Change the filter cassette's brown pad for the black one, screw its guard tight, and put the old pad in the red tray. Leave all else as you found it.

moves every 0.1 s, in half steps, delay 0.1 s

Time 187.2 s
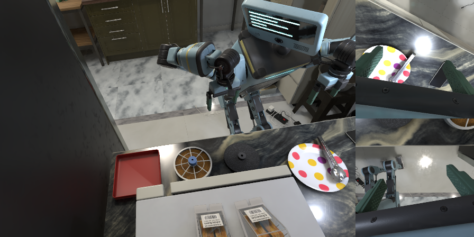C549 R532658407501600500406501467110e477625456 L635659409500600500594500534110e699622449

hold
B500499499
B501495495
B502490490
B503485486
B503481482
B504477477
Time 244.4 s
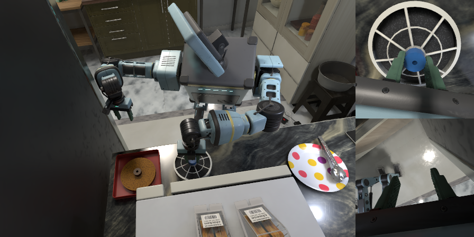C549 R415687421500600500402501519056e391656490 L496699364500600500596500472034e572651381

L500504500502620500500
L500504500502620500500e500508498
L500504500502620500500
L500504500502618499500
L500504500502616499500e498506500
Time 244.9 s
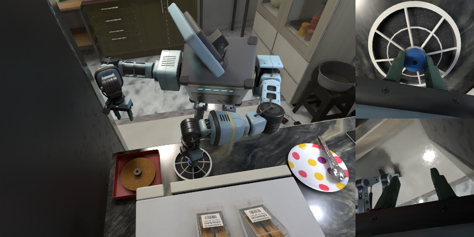C549 R415687421500600500402500519056e391656490 L496699364500600499517499401034e572653380

L500504500502614499500
L500504500502612499500
L500504500502612499500e500508500
L500504500500614498500
L500504500500614498500
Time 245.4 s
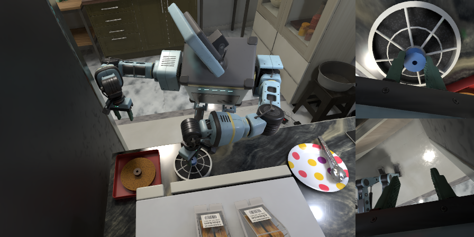C549 R415687421500600500402501519056e391657490 L496699364499600499422499438034e572654380

L500504500500614498500e496502501
L500504500500614498500
L500504500500614498500
L500504502500614498500
L500504502500614498500e498502500
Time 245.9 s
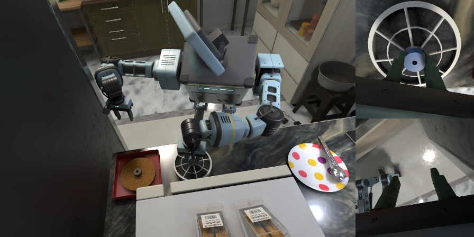C549 R415687421501600500402501519056e391656490 L496699364499600500404499529034e572655380

L500504502500606498500
L500502502500584498500
L500502500500558500500
L500502500500530500500
hold
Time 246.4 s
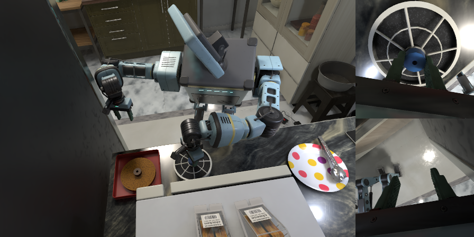C549 R415687421500600500402500519056e391657490 L496699364499600500461499592034e571657380

hold
L500502500498500500516
hold
L500500500500498500500
hold
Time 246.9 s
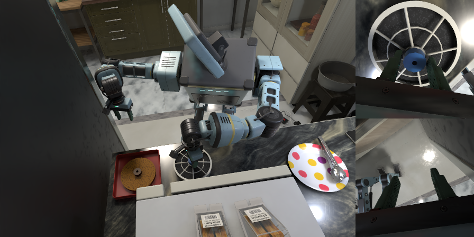C549 R415687421500600500402501519056e391657490 L496699364500600500463500593050e571657380

L500500500500496500500
L500500500500462500500
L500500500500416500500
L500500500500392500500e500496500
L500500500500388498500
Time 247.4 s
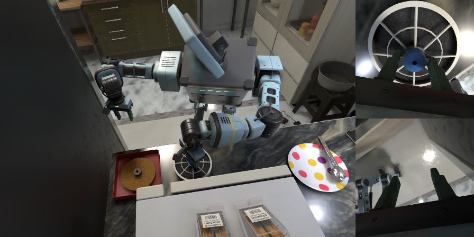C549 R415687421501600500402501519056e391657490 L496699364499600500436500577050e571657380

L500498500500386498500e500494502
L500500500498386500500
L500500500498386500500e502492500
L500500500500386500500
L500500500500386500500
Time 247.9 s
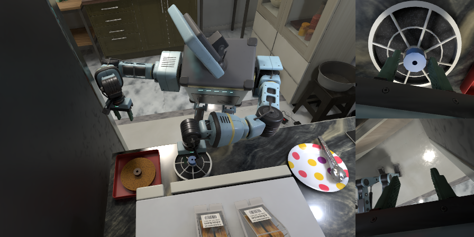C549 R415687421501600500402501519056e391657490 L496699364500600500404500471050e571655380

L500500500500386500500e502496500
L500500500500386500500
L500500500500386500500e500488500
L500500500500386500500
L500498500500386500500
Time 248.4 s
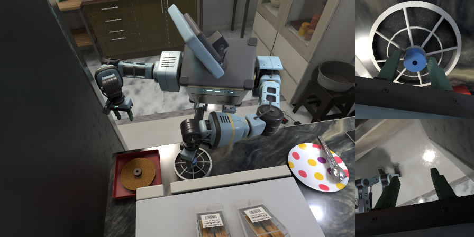C549 R415687421500600500402501519056e391657490 L496699364500600500479500402050e572653380

L502500500500386500500e500496500
L500502500500384498500
L500500500500382500500e500490502
L500502502500380500500
L500498500500380500500e500488502
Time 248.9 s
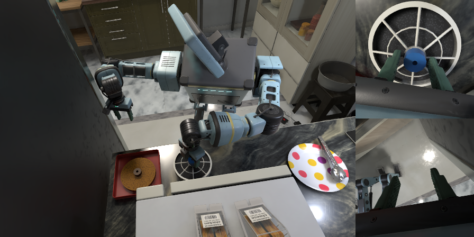C549 R414687421501600500402501519056e391657490 L496699364500600500577500436050e572652380

L500500500500380500500
L500498500498386500500
L500500500500408500500e500490502
L500500500500434500460
L500500500500464500460
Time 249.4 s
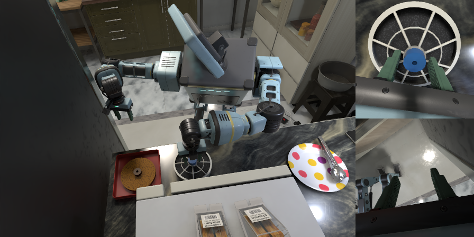C549 R415687421501600500402501519056e391657490 L496699364500600500596500528050e572650381

L500500500500488500460
L500500500500498500465
L500500500500512500500
L500502500500556500500
L500504500500598500500
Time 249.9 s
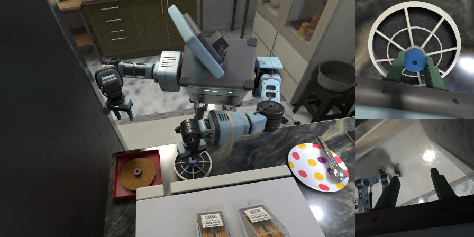C549 R415687421500600500402501519056e391657490 L496699364500600500594500535034e572650381

L500504500500616500500e500508498
L500504500502620500500
L500504500502620500500
L500504500502620500500e502510499
L500504500502620500500
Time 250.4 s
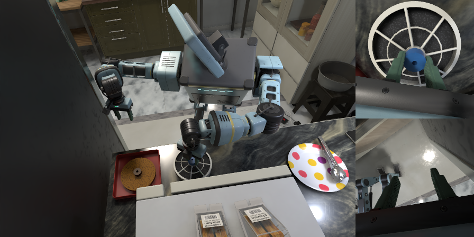C549 R415687421500600500402500519056e391657490 L496699364500600500571500430034e572653380

L500504500502618500500
L500504500502616499500e498506500
L500504500502614499500
L500504500502614499500
L500504500502614499500e500508500
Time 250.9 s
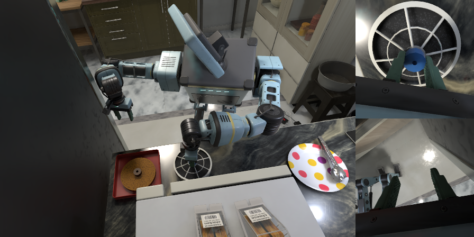C549 R415687421501600500402501519056e391657490 L496699364500600499480499402034e572654380

L500504500500612498500
L500504502500612498500
L500504502500614498500e496500501
L500504502500614498500
L500504500500614498500
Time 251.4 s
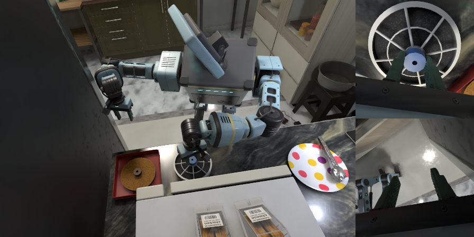C549 R415687421500600500402500519056e391656490 L496699364499600500402499480034e572655380

L500504500500614498500
L500504500500614498500e498502500
L500504500500614498500
L500504500500602498500
L500502500500580498500
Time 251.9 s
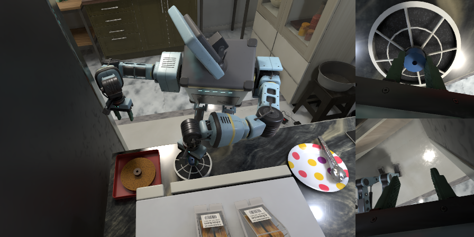C549 R415687421501600500402501519056e391658490 L496699364499600500435499576034e571657379

L500502500500552498500e501498502
L500502500500524498500
hold
hold
hold
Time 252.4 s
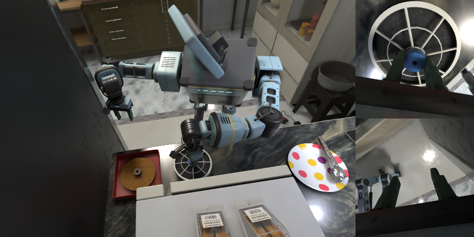C549 R415687421500600500402501519056e391657490 L496699364499600500462500593034e571657380

L500502500500500500516
hold
L500500500
hold
L500498500500474498500
L500500500500428498500
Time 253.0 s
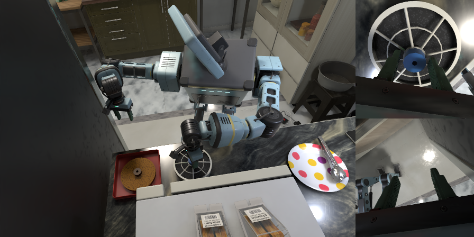C549 R415687421501600500402501519056e391658490 L496700364499600500463499593050e571657380

L500500500498396500500e502496500
L502500500498388500500
L500500500500386500500e504492501
L500502500500386500500
L500498498498386500500
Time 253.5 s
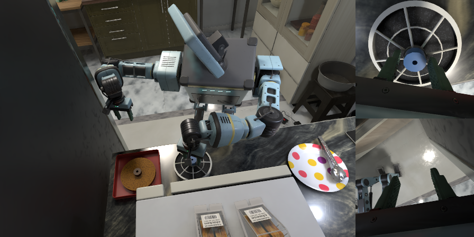C549 R415687421500600500402500519056e391657490 L496700364500600500405500530050e571656380

L500498500500386500500e502496500
L500500500500386500500
L500500500500386500500e502492500
L500500500500386500500
L500500500500386500500
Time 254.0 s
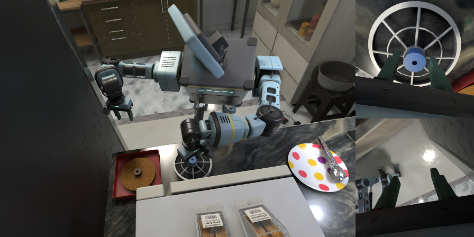C549 R415687421501600500402501519056e391658490 L496700364500600500435500424050e572655380

L500498500500386500500e500490500
L500500500500386500500
L500500500500386500500
L500504500500384498500e497496503
L500500500500382500500
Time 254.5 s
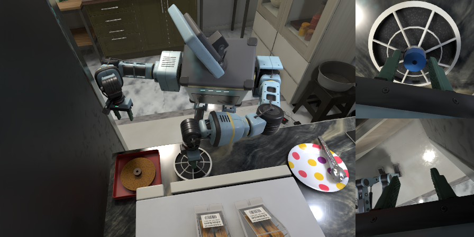C549 R415687421500600500402500519056e391657490 L496699364500600500525500403050e572654380

L500498502500380500500e501488502
L500500500500380500500
L500500500500380500500
L500498500500382500500e504492501
L500500500500400500500
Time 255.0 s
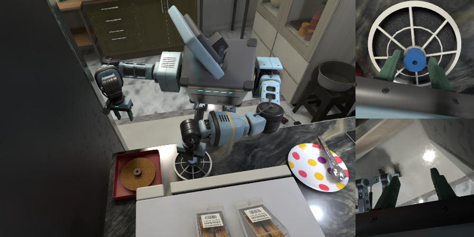C549 R414687421501600500402501519056e391657490 L496699364500600500600500491050e572651381

L500502500500424500460
L500504500500456500460
L500498500500484500460
L500498500500498500490
L500498500500504500490
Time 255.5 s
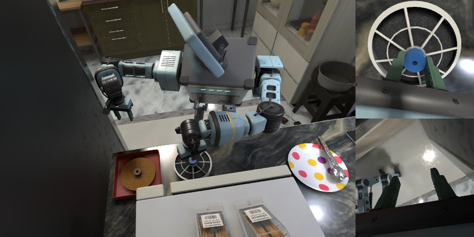C549 R415687421501600500402501519056e391657490 L496700364500600501592500538034e572651380

L500500500500540500490e500494502
L500500500500586500500
L500502500500612500500
L500502500500618500500
L500502500500616500500e502508499
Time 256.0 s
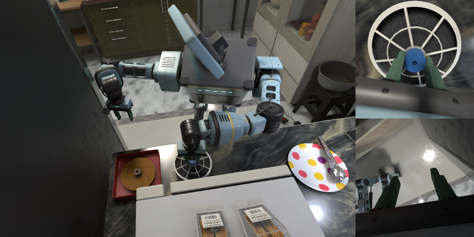C549 R415687421501600500402501519056e391657490 L496700364500600500597500475034e571652380

L500502500500616500500
L500502500500618500500
L500502500502618500500e500506498
L500502500502616500500
L500502500502616500500
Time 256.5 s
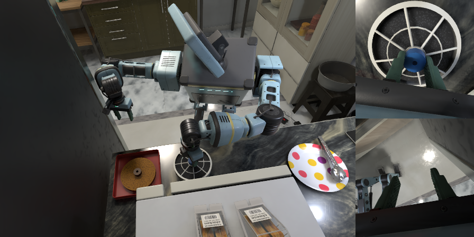C549 R415687421501600500402501519056e391657490 L496700364500600499521499402034e571654380

L500502500502618500500e502504499
L500502500502618500500
L500504500502616499500
L500506500502616499500e500510500
L500510500502618499500
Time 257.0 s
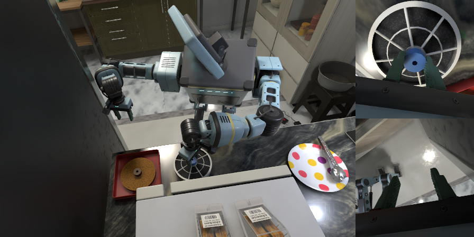C549 R415687421501600500402501519056e391658490 L496700364500600499430499428034e572655380

L500514500502616499500e498508500
L500514500502602499500e500506500
L500514500500586498500
L500514500500568498500
L500514500500554498500
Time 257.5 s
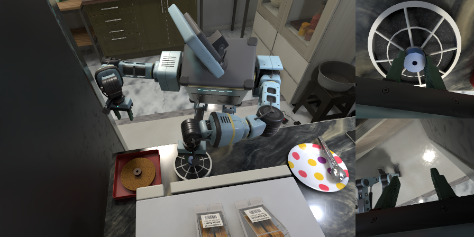C549 R415687421500600500402500519056e391657490 L496700364499600499403499524034e572656380

L500514500500534498500
hold
hold
L500506500
L500502500500506498525
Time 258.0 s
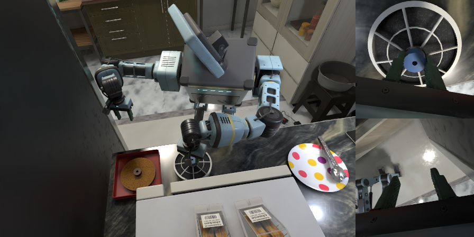C549 R415687421500600500402501519056e391657490 L496700364499600499409500540035e571657380

L500500500
hold
L500498502500502500500
L500498500500502500520
L500486500
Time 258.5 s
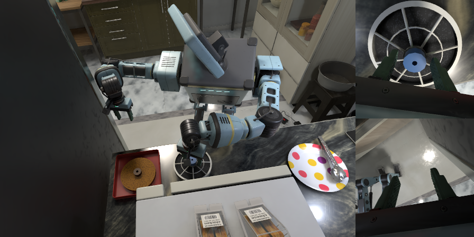C549 R415687421501600500402501519056e391657490 L496700364500600500410500543060e571657380

L500468500
L500442500
L502420500e493450513
L500416500
L500424502e489450518
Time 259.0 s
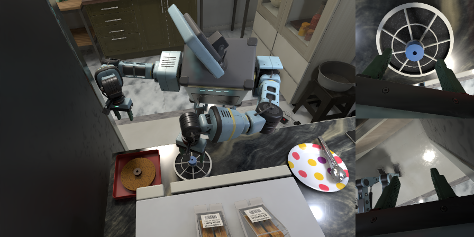C549 R415687421500600500402501519056e391657490 L496688364500600500410500543080e570650381

L500444502502500500500e494460515
L500464500e499470512
L500484498
hold
hold
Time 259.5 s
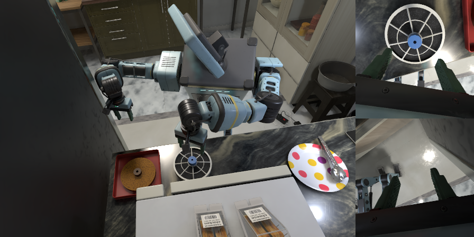C549 R415687421500600500402500519056e391657490 L496675364500600500410500543080e568641385

hold
hold
hold
hold
hold
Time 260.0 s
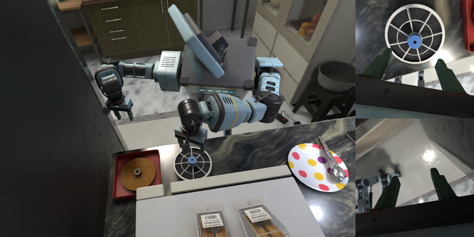C549 R415687421501600500402501519056e391657490 L496675364500600500410500543080e568641385

hold
hold
hold
hold
hold
